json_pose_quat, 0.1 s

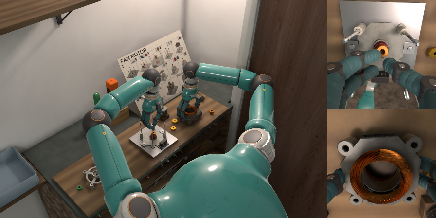R 544 -311 48, 0 -1 -100, -18 98 -1, 85, tips 0 -52 145, 12 51 147, -12 51 147. L 510 -86 111, 0 1 -100, 17 -98 -1, 3, tips 0 10 145, 12 -9 146, -12 -11 146. Base. Camera -371 440 1046, 64 -42 -64, -56 -83 -1
{"right": {"position": [0.544, -0.311, 0.048], "rotation": [0.002, 0.090, -0.996, 0.003], "gripper": 0.085, "thumb": [0.000, -0.052, 0.145], "index": [0.012, 0.051, 0.147], "middle": [-0.012, 0.051, 0.147]}, "left": {"position": [0.510, -0.086, 0.111], "rotation": [0.006, -0.996, -0.087, -0.001], "gripper": 0.003, "thumb": [0.000, 0.010, 0.145], "index": [0.012, -0.009, 0.146], "middle": [-0.012, -0.011, 0.146]}, "base": [0.000, 0.000, 0.000]}

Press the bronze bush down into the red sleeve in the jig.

{"right": {"position": [0.544, -0.311, 0.047], "rotation": [0.002, 0.089, -0.996, 0.003], "gripper": 0.070, "thumb": [0.000, -0.010, 0.138], "index": [0.012, 0.017, 0.143], "middle": [-0.012, 0.017, 0.143]}, "left": {"position": [0.509, -0.089, 0.093], "rotation": [0.005, -0.996, -0.094, 0.002], "gripper": 0.001, "thumb": [0.000, 0.006, 0.143], "index": [0.012, -0.006, 0.145], "middle": [-0.012, -0.006, 0.144]}}
